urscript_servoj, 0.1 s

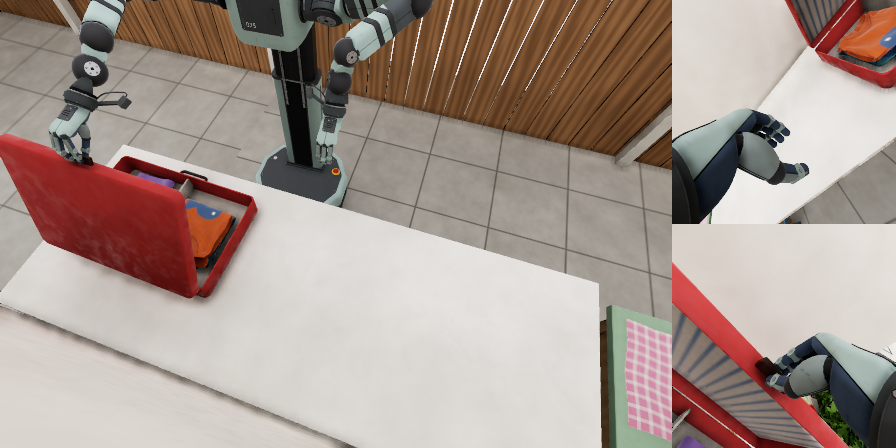R joints 119 16 48 55 35 5 -37, 770 -199 430, 42 -3 -91, 90 -8 42, 4, tips 13 27 105, 18 44 106, 4 45 105, -10 45 102. L joints 146 63 30 123 48 15 -40, 473 314 278, 0 -1 -100, -100 -1 0, 44, tips 13 -11 104, 18 -68 105, 3 -68 105, -10 -68 102. Torso joints 839. Base. Camera 1123 536 1082, -47 -14 -87, -28 96 0
servoj([2.0729, 0.2832, 0.8453, 0.9515, 0.6040, 0.0832, -0.6508]) # right
rq_move(241) # right
set_thumb([0.013, 0.027, 0.105]) # right
set_index([0.018, 0.044, 0.106]) # right
set_middle([0.004, 0.045, 0.105]) # right
set_ring([-0.010, 0.045, 0.102]) # right
servoj([2.5426, 1.1006, 0.5212, 2.1504, 0.8362, 0.2553, -0.6906]) # left
rq_move(115) # left
set_thumb([0.013, -0.011, 0.104]) # left
set_index([0.018, -0.068, 0.105]) # left
set_middle([0.003, -0.068, 0.105]) # left
set_ring([-0.010, -0.068, 0.102]) # left
set_torso([0.839])
set_base([0.000, 0.000, 0.0000])

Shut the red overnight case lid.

servoj([2.0948, 0.3223, 0.8463, 1.0484, 0.5946, 0.1441, -0.6337]) # right
rq_move(255) # right
set_thumb([0.018, 0.058, 0.090]) # right
set_index([0.015, 0.025, 0.097]) # right
set_middle([0.004, 0.040, 0.102]) # right
set_ring([-0.010, 0.041, 0.100]) # right
servoj([2.5432, 1.0994, 0.5219, 2.1523, 0.8374, 0.2560, -0.6879]) # left
rq_move(116) # left
set_index([0.018, -0.068, 0.106]) # left
set_middle([0.003, -0.067, 0.105]) # left
